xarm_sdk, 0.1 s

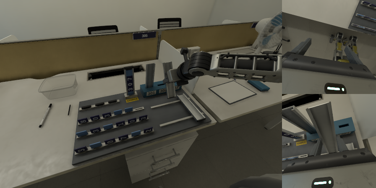R 514 -303 134, 67 -1 -74, 0 -100 0, 44. L 280 320 303, 0 0 -100, 0 -100 0, 110. Base. Head -18 42. Camera 119 -26 459, 71 -23 -67, -31 -95 0
right.set_servo_cartesian([514.3, -303.4, 133.6, 179.7, -42.0, 0.0])
right.set_gripper_position(344)
left.set_servo_cartesian([279.5, 320.3, 303.3, -180.0, 0.0, 0.0])
left.set_gripper_position(850)
base.move(0.0, 0.0, 0.0)
head.move(-17.9, 42.1)

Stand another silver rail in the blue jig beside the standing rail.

right.set_servo_cartesian([530.6, -303.9, 144.1, 179.5, -52.0, 0.1])
right.set_gripper_position(266)
left.set_servo_cartesian([279.3, 320.4, 303.3, -180.0, 0.0, 0.0])
base.move(0.0, 0.1, 0.0)
